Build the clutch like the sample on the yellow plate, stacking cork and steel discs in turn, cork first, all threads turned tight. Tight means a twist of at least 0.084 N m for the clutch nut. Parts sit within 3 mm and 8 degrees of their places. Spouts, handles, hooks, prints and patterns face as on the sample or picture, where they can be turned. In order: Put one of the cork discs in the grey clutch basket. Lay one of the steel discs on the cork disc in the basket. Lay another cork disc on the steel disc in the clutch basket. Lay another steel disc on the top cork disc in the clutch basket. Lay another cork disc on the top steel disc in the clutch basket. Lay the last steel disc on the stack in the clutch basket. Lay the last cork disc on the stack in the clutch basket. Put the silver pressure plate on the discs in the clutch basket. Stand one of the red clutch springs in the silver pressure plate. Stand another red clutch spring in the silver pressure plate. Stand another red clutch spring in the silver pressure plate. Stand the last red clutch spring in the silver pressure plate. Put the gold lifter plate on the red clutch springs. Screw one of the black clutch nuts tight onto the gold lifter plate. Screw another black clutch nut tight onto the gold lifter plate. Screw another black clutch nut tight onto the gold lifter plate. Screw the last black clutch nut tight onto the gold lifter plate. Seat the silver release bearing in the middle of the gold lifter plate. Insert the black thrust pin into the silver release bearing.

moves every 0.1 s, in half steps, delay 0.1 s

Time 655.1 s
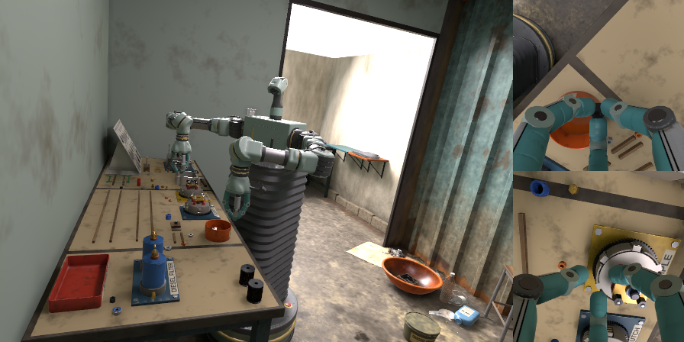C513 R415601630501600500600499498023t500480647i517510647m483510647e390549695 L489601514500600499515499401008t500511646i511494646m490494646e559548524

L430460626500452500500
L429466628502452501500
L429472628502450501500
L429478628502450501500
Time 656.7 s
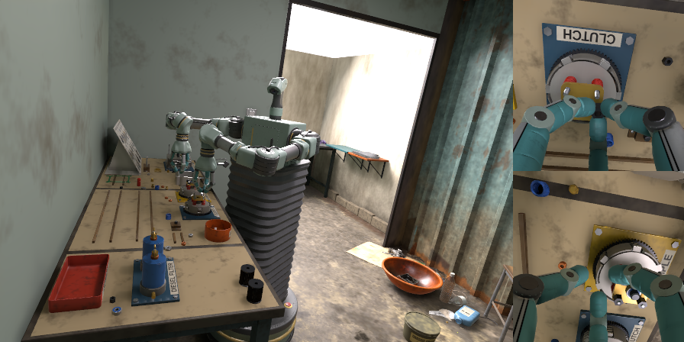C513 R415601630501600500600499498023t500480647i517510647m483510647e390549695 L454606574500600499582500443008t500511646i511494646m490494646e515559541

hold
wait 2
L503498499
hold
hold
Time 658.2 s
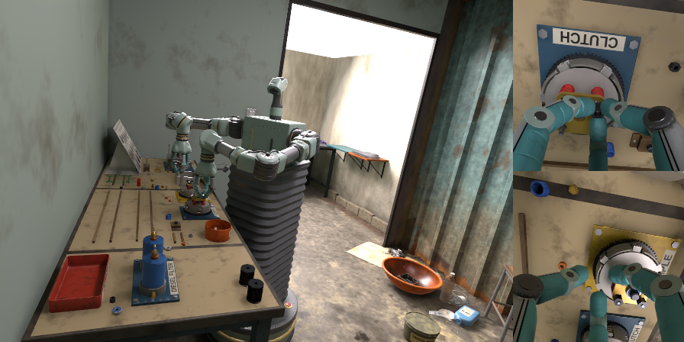C513 R415601630501600500600499498023t500480646i517510647m483510647e390549695 L455610574500600500583500444008t500511646i511494646m490494646e516562541

L503512499t500491495i488508492m512506493
L503498499
hold
hold
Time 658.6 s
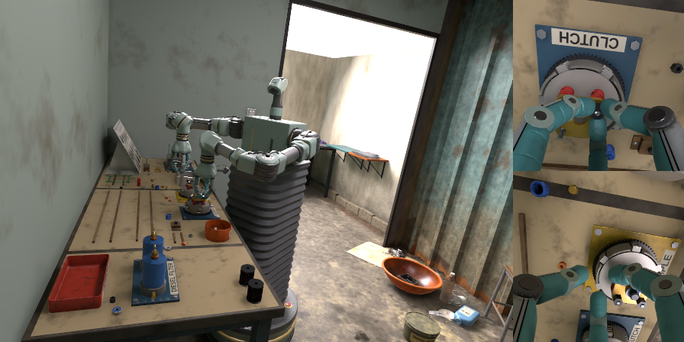C513 R415601630501600500600499498023t500480647i517510647m483510647e390549695 L455611574500600500583500444008t500511646i511494646m490493645e516563541

hold
Li487507493m510507494
hold
hold
L503498499500528500500t500490495i485509491m513508493
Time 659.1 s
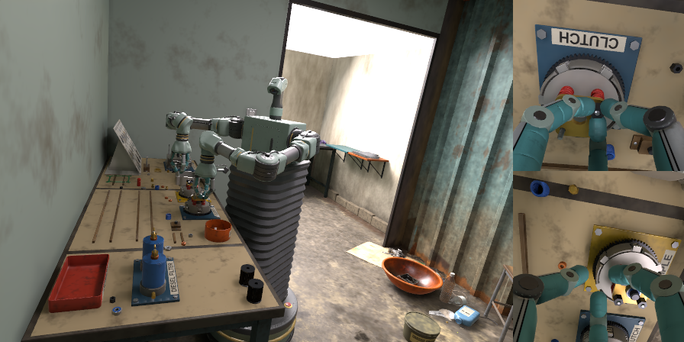C513 R415601630501600500600499498023t500480646i517510647m483510647e390549695 L455611574500600500583500444008t500511646i511494646m490494645e516563541

L503498499500570500500t500489494m513508492
L503498499500610500500
L503498499500632500500
L503498499500642500500
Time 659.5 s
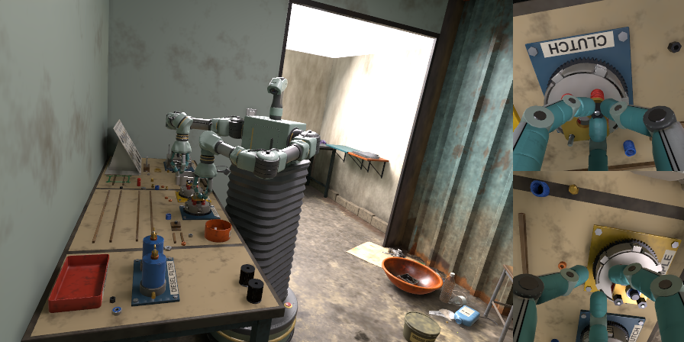C513 R415601630501600500600499498023t500480646i517510647m483510647e390549695 L455611574500600500549500413007t500511646i511494646m490494646e516558540

L503498499500644500500
L503498499500646500500
L503498499500646500500
L503498499500646500500e498468499
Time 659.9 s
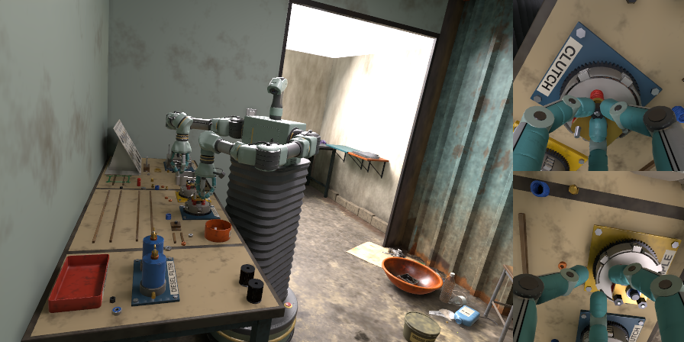C513 R415601630501600500600499498023t500480647i517510647m483510647e390549695 L455611574500600500474500403007t500511645i511494646m490494646e516551539

L503498499500646500500
L504498500500646500500
L503498499500646500500
L504498500500646500500
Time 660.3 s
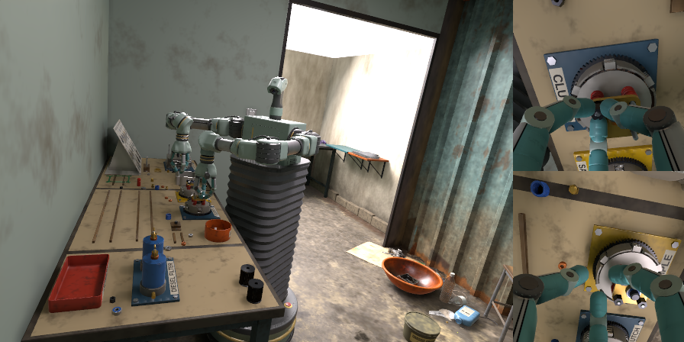C513 R415601630501600500600499498023t500480647i517510647m483510647e390549695 L455611574500600500414500449007t500511646i510494645m489494646e516546539

L503498499500646500500
L504498500500646500500m515507491
L503498499500648500500
L503498499500648500500
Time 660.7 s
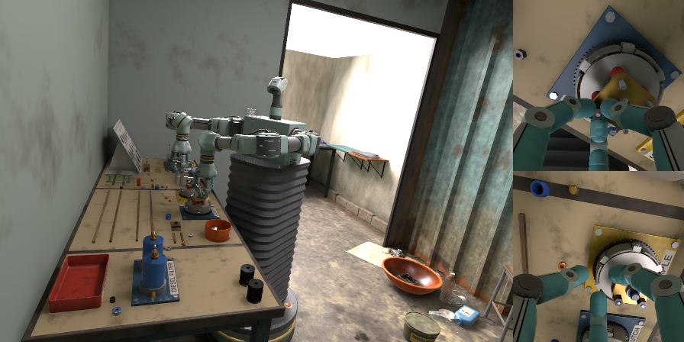C513 R415601630501600500600499498023t500480646i517510647m483510647e390549695 L455611574500600500403500525007t500511646i510494645m489494646e515540540

L503498499500648500500
L503498499500646500500
L503498499500646500500e493478508
L503498499500646500500
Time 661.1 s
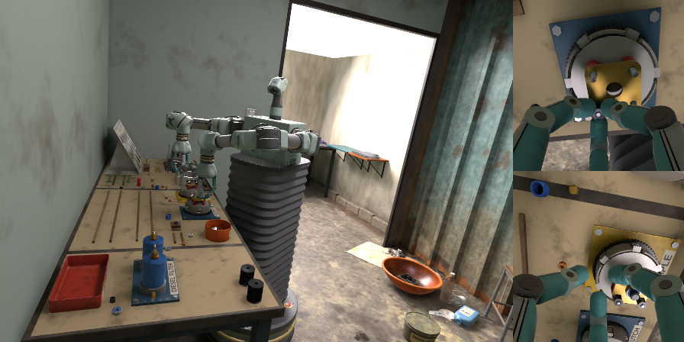C513 R415601630501600500600499498023t500480646i517510647m483510647e390549695 L455611575500600500449500586007t500512646i510494645m489494646e514535541

L503498499500646500500
L503498499500646500500
L503498499499646502500
L503498499500646500500
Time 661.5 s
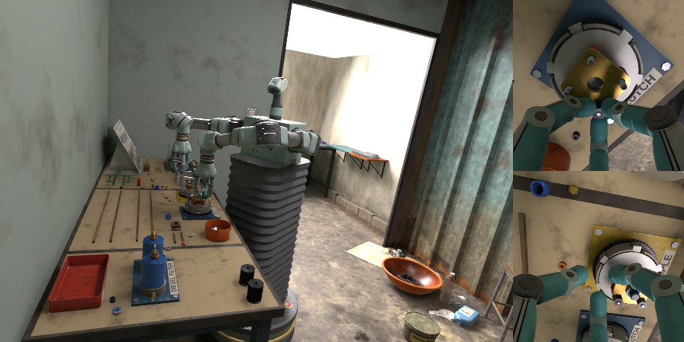C513 R415601630501600500600499498023t500480646i517510647m483510647e390549695 L455611575500600500525500597007t500512646i510495645m489494645e514531542

L503498499500646500500
L503498499500634500500
L503498499500614500500i487508492m514505493
L503496499500580500500t500495498i494504497m507503497
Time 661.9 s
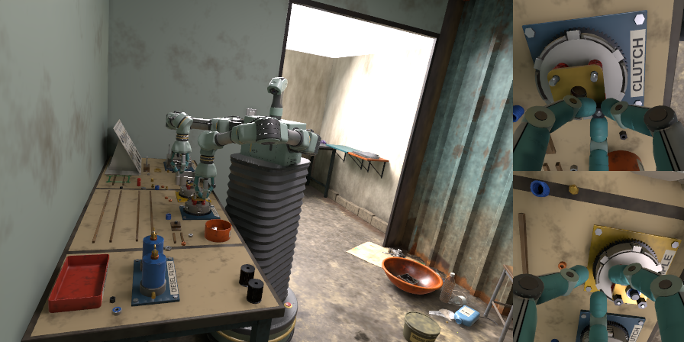C513 R415601630501600500600499498023t500480646i517510647m483510647e390549695 L455611575500600500583500556007t500512646i511495645m490494645e513528543

Lt500501500i499500500m499500500
L501492498500516500500t500502500i501499500m498500500
L503486499500496500500t500502500i501499500m498499500
L503484499500468500500i501499499
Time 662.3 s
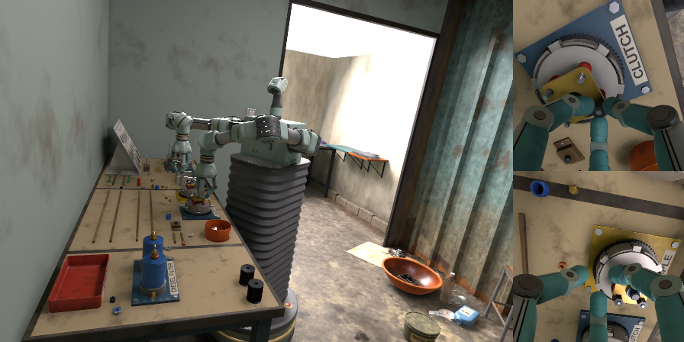C513 R415601630501600500600499498023t500480646i517510647m483510647e390549695 L455610574500600500592500540012t500515646i513494646m488494646e513527543

L503486502499436502500
L503492502499404502500e500518496
L503496502500380500500t500501500i501499501m499499501
L503498502500366500500t500502500m498499501
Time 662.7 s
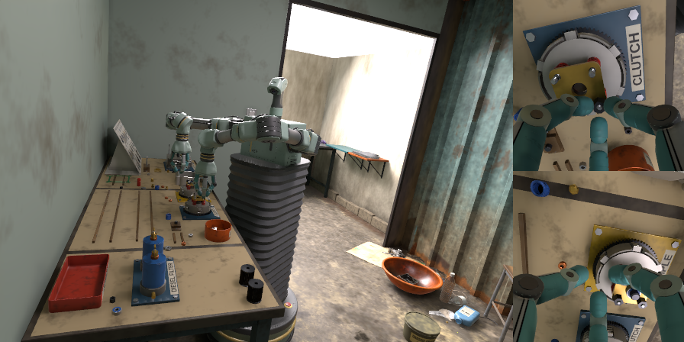C513 R415601630501600500600499498023t500480646i517510647m483510647e390549695 L455609574500600500568500574013t500515646i513493646m487493646e514528543

L502498501502358501500i501499501
L502498501500354500500m499499500
L503498502500354500500m499499500
L504498500500354500500i501499500
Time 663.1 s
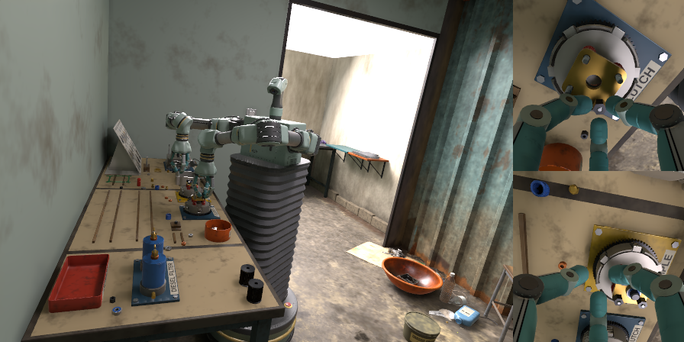C513 R415601630501600500600499498023t500480647i517510647m483510647e390549695 L454609574500600500508500600016t500517646i514492646m486492646e514531542

L504496500500354500500
L504498500499354502500
L504498500500354500500e501536494
L502498501500354500500
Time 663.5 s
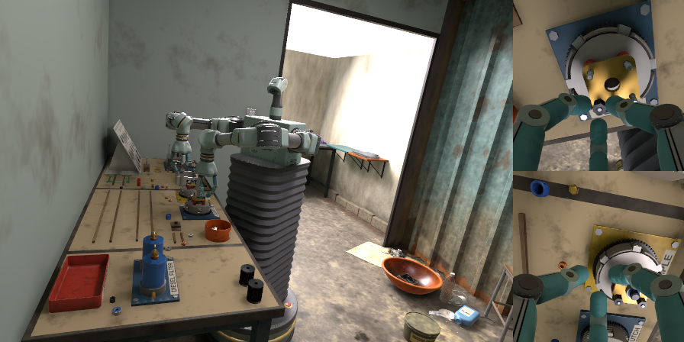C513 R415601630501600500600499498023t500480646i517510647m483510647e390549695 L455609574500600500428500570018t500517646i515491646m485492647e515535541

L503498502500354500500
L502498501500352500500
L503498502500352500500
L503496499500354500500
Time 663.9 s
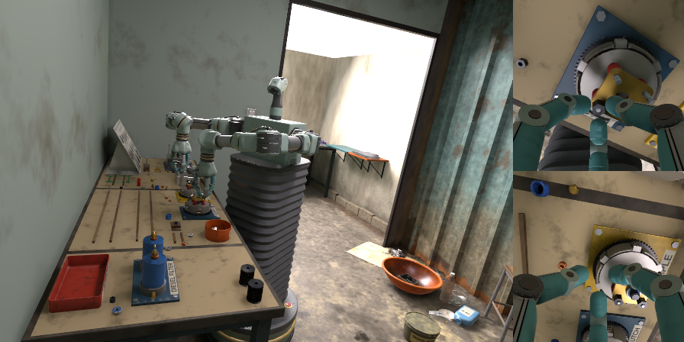C513 R415601630501600500600499498023t500480647i517510647m483510647e390549695 L455609574500600500400500499018t500517646i515491646m485492647e515540540

L504498500500354500500
L504498500500354500500
L503498502500354500500
L502498501500354500500
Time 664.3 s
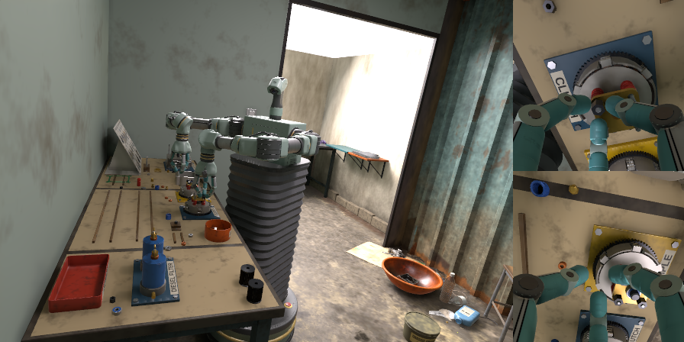C513 R415601630501600500600499498023t500480646i517510647m483510647e390549695 L455609574500600500430500429018t500517646i515491646m485492647e516545539

L502498501500354500500e495544504
L502498501500354500500
L503498502500354500500
L504496500500354500500
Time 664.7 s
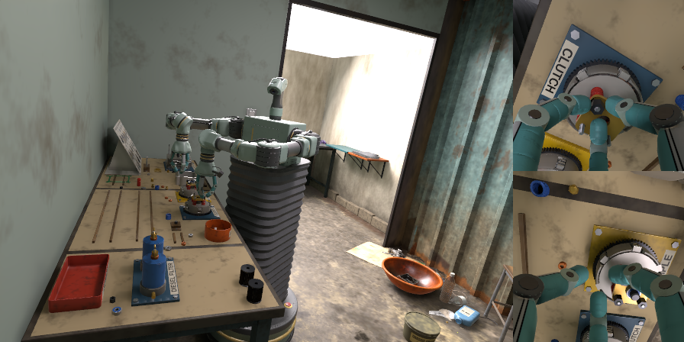C513 R415601630501600500600499498023t500480646i517510647m483510647e390549695 L455609574500600500491500400018t500517646i515491646m485492647e516550539

L504496500500354500500
L503498499500370500500
L502502501500396500500
L502504501500430500500
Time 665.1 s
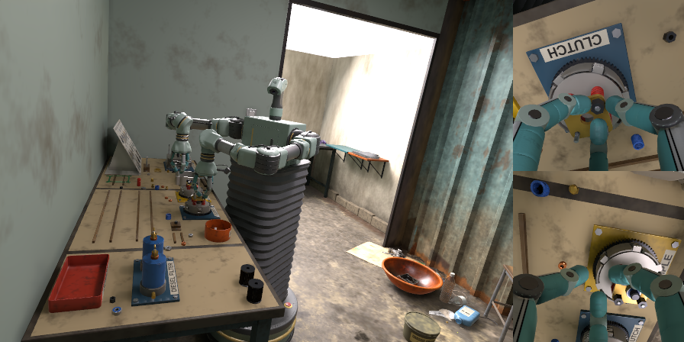C513 R415601630501600500600499498023t500480647i517510647m483510647e390549695 L455609574500600500566500425018t500517646i515491646m485492647e516557540

L502504501500458500500m501500500
Lt500496500i496502500m504502500
hold
Lt500496500i496502500m504503500
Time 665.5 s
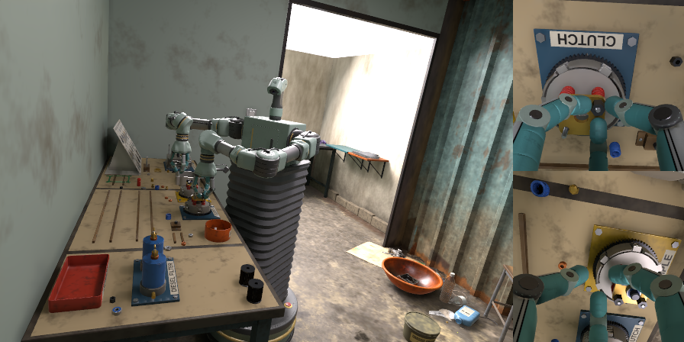C513 R415601630501600500600499498023t500480647i517510647m483510647e390549695 L454610574500600500579500438012t500514646i513493647m488493647e516559540

L504498500t500495500i496503500m504503500
Lt500501500i500500499m504503500
Lt500498499i496502498m504502498
Lt500493496i490506494m510505494
Lt500490495i487508493m512506492
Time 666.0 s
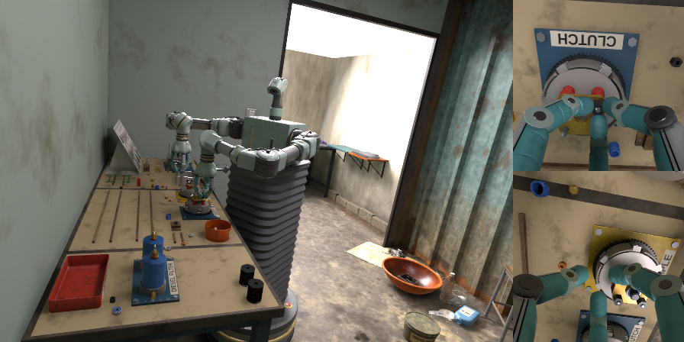C513 R415601630501600500600499498023t500480647i517510647m483510647e390549695 L454610574500600500579500438008t500512646i511494646m491495647e516559540

Lm511506493
L504498500500506500500t500487493i483510489m516509489
L504500500500518500500t500490495i486508492m513508492
L503504499500548500500t500496498i491505494m509505494
L503504499500590500500t500495498i490506494m510506494
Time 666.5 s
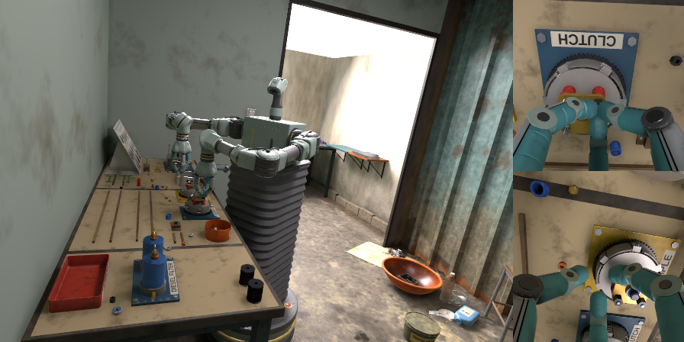C513 R415601630501600500600499498023t500480646i517510647m483510647e390549695 L454609575500600500576500435000t500507644i508496645m493496645e516558540

L503504499500624500500t500494497i489506493m511506493e499472497
L503504499500644500500i488507492m512507492
L503504499500652500500t500493496i487508491m513507491
L504504498500656500500t500492496i486508491m514508491
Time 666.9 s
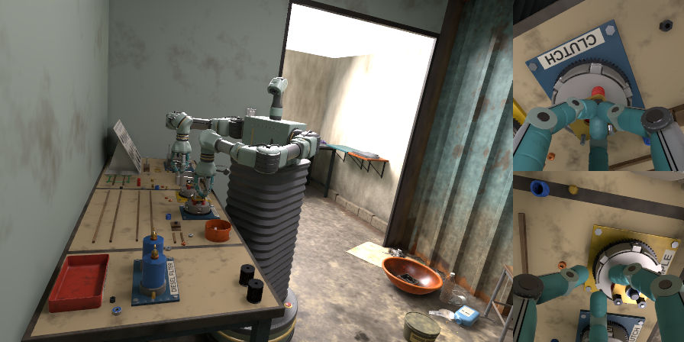C513 R415601630501600500600499498023t500480647i517510647m483510647e390549695 L454609575500600500524501403000t500507644i508496645m493496645e516553540

L504504498499656502500t500491495i485509490m515509490
L504504498499656502500i484509489m516509489
L504504498499656502500t500490494i483510488m517510488
L504504498500658500500t500489493i482510487m518510487
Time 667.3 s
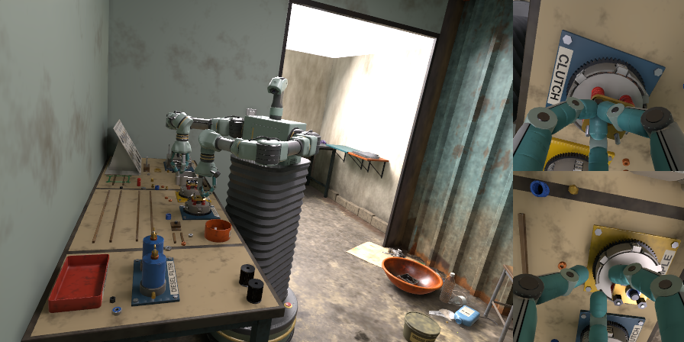C513 R415601630501600500600499498023t500480647i517510647m483510647e390549695 L455609575500600500445500417000t500507644i508495645m493496645e516546539

L502504497498658499500t500488493i481511486m519511486e495468504
L502504497498658499500
L502504497499656502500t500487492i479512484m521512484
L502504497499656502500
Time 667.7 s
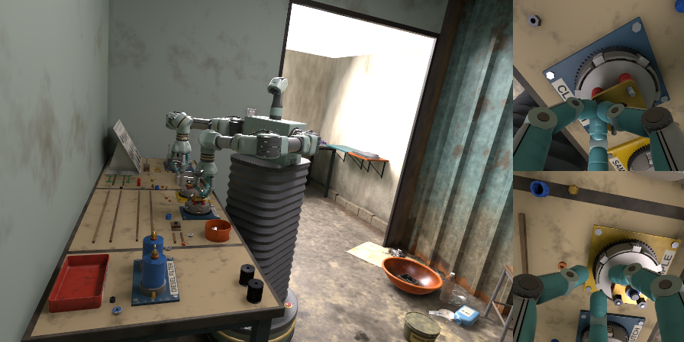C513 R415601630501600500600499498023t500480646i517510647m483510647e390549695 L455609575500600500401500485000t500507644i508495645m493496645e515540540

L501504498499656502500t500486491i478513483m522513483
L501504498500656500500
L501504498500658500500
L501504498500658500500
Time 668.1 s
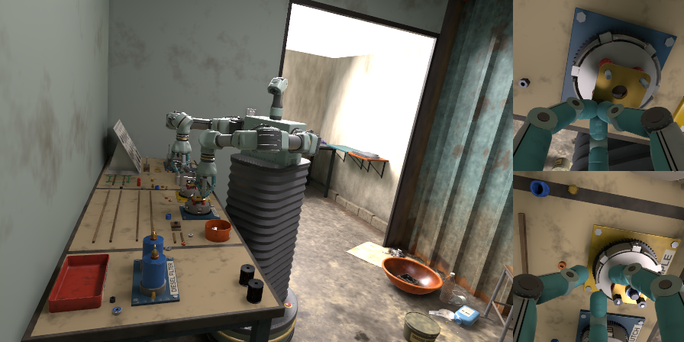C513 R415601630501600500600499498023t500480646i517510647m483510647e390549695 L455609575500600500422500562000t500507644i508496645m493496645e515535541

L501504498499658502500
L501504498499656502500
L500504500499656502500
L500504500500656500500
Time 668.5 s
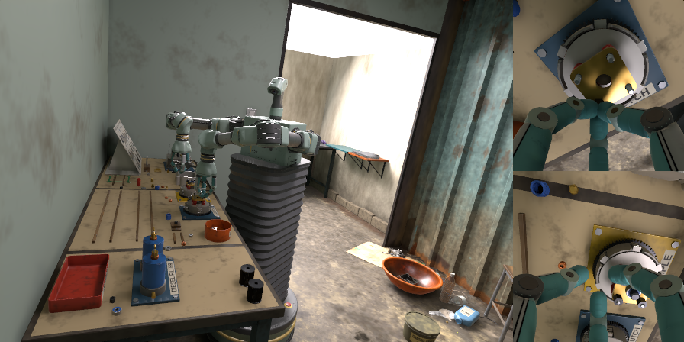C513 R415601630501600500600499498023t500480646i517510647m483510647e390549695 L455610574500600500493500600000t500507644i508496645m493496645e514530542

L500504500500658500500e494490506
L502504501500658500500
L502504501500644500500
L502504501500620500500
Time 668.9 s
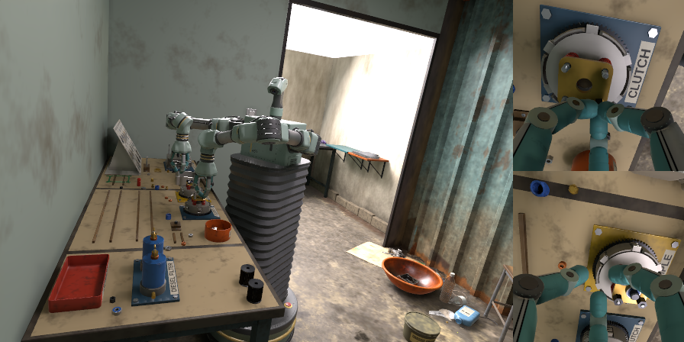C513 R415601630501600500600499498023t500480647i517510647m483510647e390549695 L455610574500600500569500572000t500507644i508496645m493496645e514528543

L502502501500584500500t500488493i481511486m519511486
Lt500497498i491505494m508504494
L502498501500516500500t500507502i503498501m496497501
L503496499500496500500t500510503i507496502m492495502
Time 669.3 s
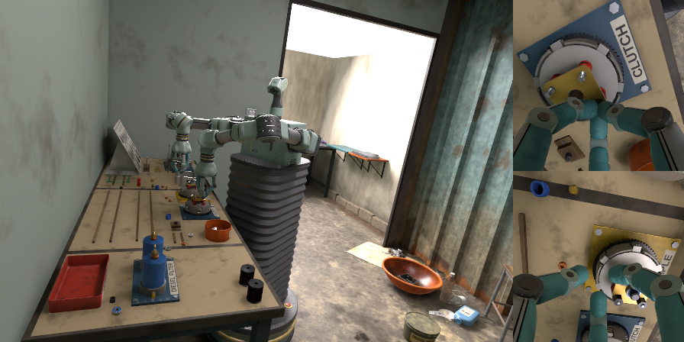C513 R415601630501600500600499498023t500480646i517510647m483510647e390549695 L455610574500600500593500536000t500507644i508496645m493497644e513527543

L504494500499470502500t500511504i508495503m491494503
L504496500499438502500t500510503i506496502m494497502
L503496502499406502500t500503501
L503498502500380500500t500499500i500499500
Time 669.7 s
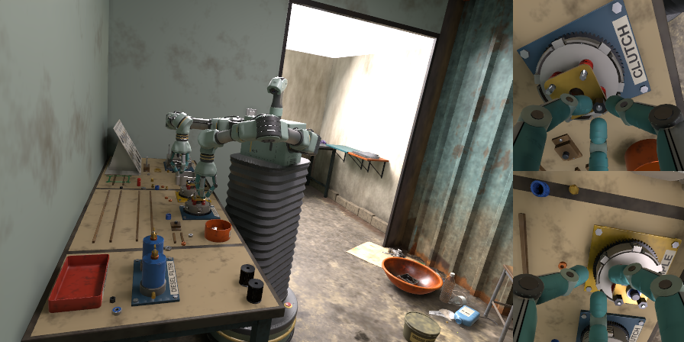C513 R415601630501600500600499498023t500480647i517510647m483510647e390549695 L455609574500600500588500547018t500518647i515492647m485492647e514527543

L503498502500366500500
L502498501500358500500
L502496501500354500500
L503496499500354500500i500501500
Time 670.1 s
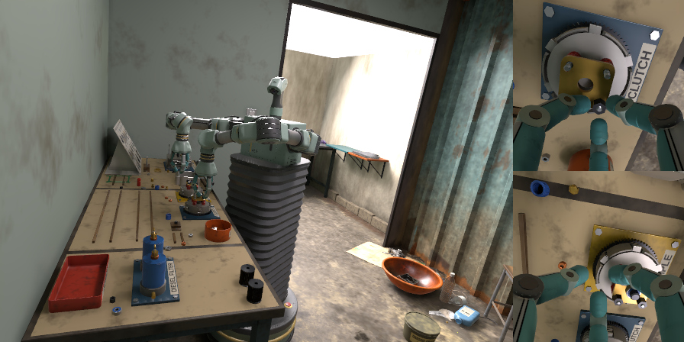C513 R415601630501600500600499498023t500480646i517510647m483510647e390549695 L455609574500600500541500591018t500517647i515491647m485492647e514529543

L504498500500354500500e505528491
L504498500500354500500
L504498500499354502500
L502498501499352502500
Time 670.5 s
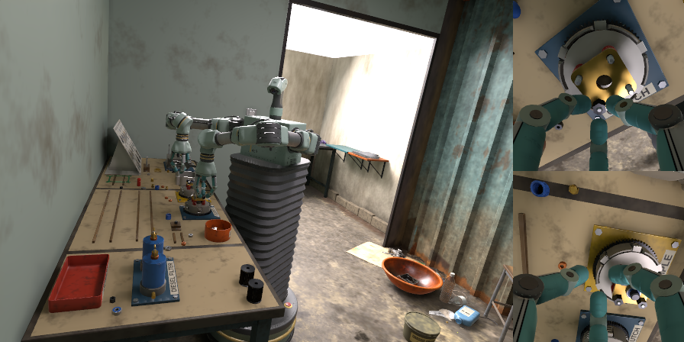C513 R415601630501600500600499498023t500480647i517510647m483510647e390549695 L455609574500600500465500594018t500517647i515492647m485492647e514532541

L503498502500352500500
L502498501500354500500
L503498502500354500500e500538496
L503498499500354500500
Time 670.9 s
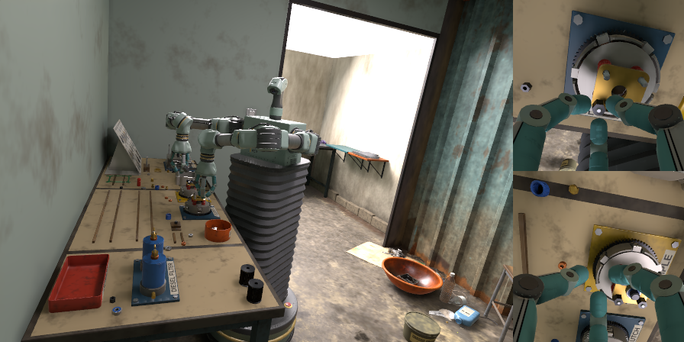C513 R415601630501600500600499498023t500480646i517510647m483510647e390549695 L455609574500600500405500532018t500517647i515492647m485492647e515537540

L504498500500354500500
L503498499500354500500
L503498502500354500500
L503498502500354500500
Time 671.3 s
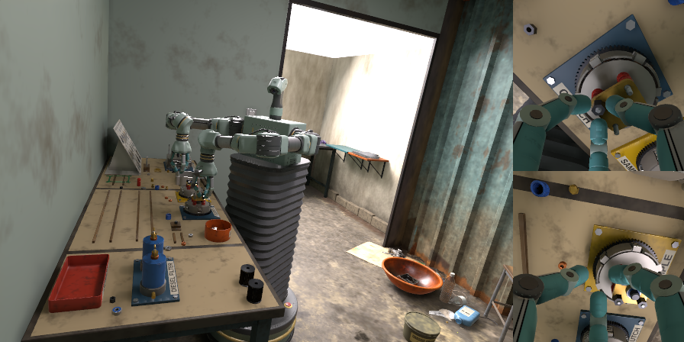C513 R415601630501600500600499498023t500480647i517510647m483510647e390549695 L455609574500600500410500456018t500517647i515492647m485492647e516543539

L503498502500354500500
L503496499500354500500
L503498499500354500500
L503496499500352500500
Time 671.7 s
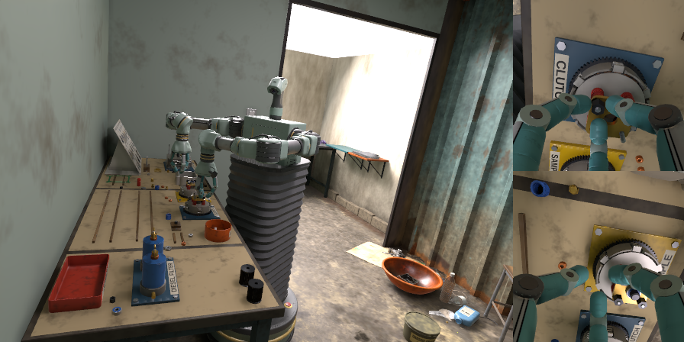C513 R415601630501600500600499498023t500480647i517510647m483510647e390549695 L455609574500600500467500406018t500517647i515492647m485492647e516548539

L503498502500352500500e497546505
L503498502500354500500
L503500502500372500500
L502502501500398500500
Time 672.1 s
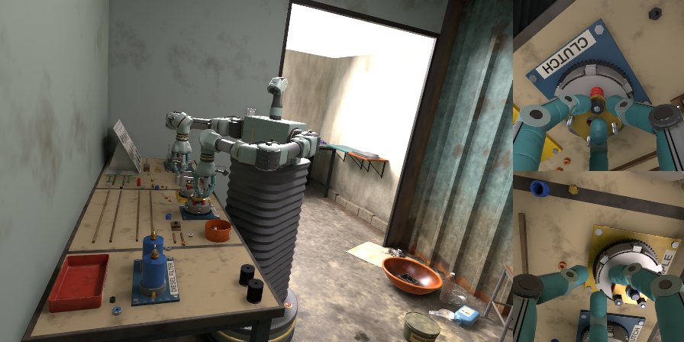C513 R415601630501600500600499498023t500480647i517510647m483510647e390549695 L455609574500600500535500406018t500517647i515492647m485492647e516553539

L502502501500430500500
L502504501500458500500t500498500i498501500m501500500
L504500500500478500500t500494500i495503500m505502500
L504500500i495503500
